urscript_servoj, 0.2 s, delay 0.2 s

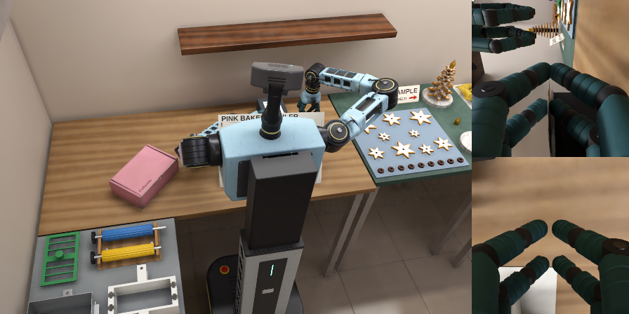R joints 116 64 -123 109 -82 78 -44, 450 -299 115, 0 0 -100, -9 -100 0, 3, tips 19 -10 131, 19 9 131, -19 9 131, -19 -9 131. L joints 41 8 -62 60 -40 46 75, 487 -170 76, 1 -100 0, 0 0 -100, 0, tips 18 6 131, 19 -6 132, -19 -8 131, -19 6 131. Torso joints 713. Base. Camera -872 314 1351, 66 -15 -73, -19 -98 3
servoj([2.0228, 1.1137, -2.1490, 1.9012, -1.4395, 1.3540, -0.7655]) # right
rq_move(249) # right
set_thumb([0.019, -0.010, 0.131]) # right
set_index([0.019, 0.009, 0.131]) # right
set_middle([-0.019, 0.009, 0.131]) # right
set_ring([-0.019, -0.009, 0.131]) # right
servoj([0.7239, 0.1326, -1.0901, 1.0483, -0.6900, 0.7948, 1.3143]) # left
rq_move(255) # left
set_thumb([0.018, 0.006, 0.131]) # left
set_index([0.019, -0.006, 0.132]) # left
set_middle([-0.019, -0.008, 0.131]) # left
set_ring([-0.019, 0.006, 0.131]) # left
set_torso([0.713])
set_base([0.000, 0.000, 0.0000])

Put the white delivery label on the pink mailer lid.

servoj([2.0234, 1.1148, -2.1491, 1.9026, -1.4400, 1.3542, -0.7649]) # right
set_thumb([0.018, -0.010, 0.131]) # right
set_index([0.019, 0.010, 0.131]) # right
servoj([0.7550, 0.1681, -1.1244, 1.1173, -0.6638, 0.7511, 1.4935]) # left
set_thumb([0.018, 0.003, 0.129]) # left
set_index([0.019, 0.001, 0.129]) # left
set_middle([-0.019, -0.003, 0.129]) # left
set_ring([-0.019, 0.002, 0.129]) # left
set_base([0.000, 0.000, -0.0006])
